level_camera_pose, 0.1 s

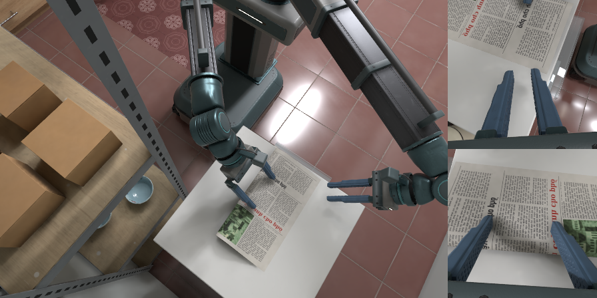R 109 703 147, 52 77 -37, -58 1 -82, 80. L 286 692 139, -68 72 11, 16 0 99, 23. Camera 1049, 2 94 34, 100 -2 0
R527676287552577463442501418080 L572673285432572511516500599023

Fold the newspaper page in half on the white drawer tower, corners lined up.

L571673285432572512517500599023
